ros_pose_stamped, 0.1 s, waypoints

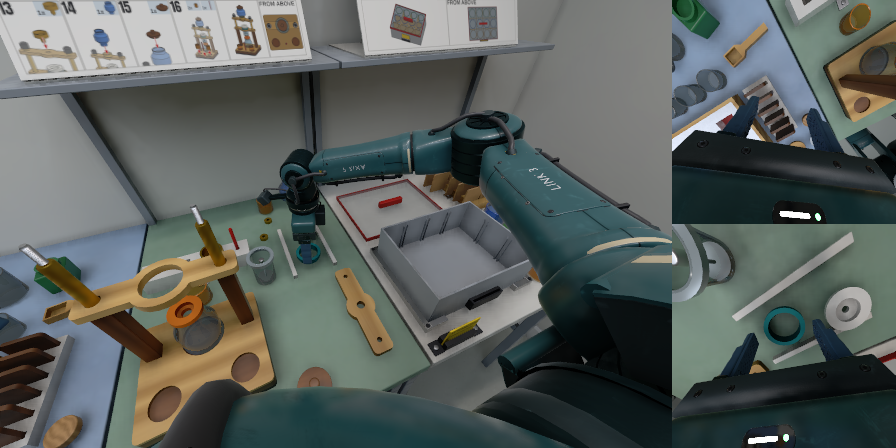R 518 -135 821, 1 0 -100, 94 -33 1, 77. L 443 339 963, 14 -15 -98, -69 -72 1, 68. Base. Head -23 42. Camera 106 -33 1270, 68 -29 -67, -39 -92 0
right_pose: {position: {x: 0.5183, y: -0.1346, z: 0.8215}, orientation: {x: 0.817, y: 0.577, z: 0.005, w: 0.002}}
right_gripper: {position: 0.0768}
left_pose: {position: {x: 0.4427, y: 0.3386, z: 0.9628}, orientation: {x: 0.923, y: -0.370, z: 0.094, w: 0.042}}
left_gripper: {position: 0.0677}
base: {forward: 0.0000, left: 0.0000, turn_left: 0.000}
head: {pan: -0.406, tilt: 0.736}

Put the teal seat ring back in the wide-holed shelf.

right_pose: {position: {x: 0.5185, y: -0.1347, z: 0.8035}, orientation: {x: 0.818, y: 0.575, z: 0.000, w: 0.001}}
left_pose: {position: {x: 0.4426, y: 0.3386, z: 0.9633}, orientation: {x: 0.921, y: -0.376, z: 0.093, w: 0.043}}
base: {forward: 0.0003, left: -0.0002, turn_left: -0.001}
